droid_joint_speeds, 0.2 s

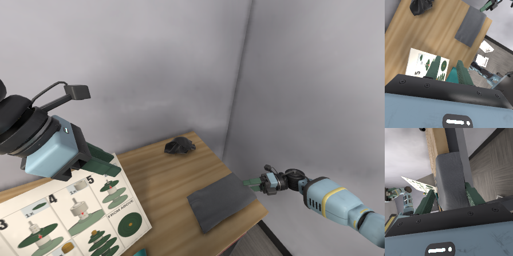R joints 58 51 -54 65 -35 71 -28, 502 -290 794, 11 95 -28, 13 -30 -95, 71. L joints 116 54 -59 132 -81 88 28, 396 154 1130, 29 -37 -88, -79 -61 0, 39. Torso joints 428. Base. Head -6 34. Camera 190 -9 1356, 82 -8 -57, -10 -100 0

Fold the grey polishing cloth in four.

[0.04, -0.02, 0.00, -0.10, 0.00, 0.08, -0.01, 0.39, 0.00, 0.00, 0.00, 0.00, 0.00, 0.00, 0.00, 0.65, 0.000, 0.000, 0.000, 0.00, 0.00, 0.00]
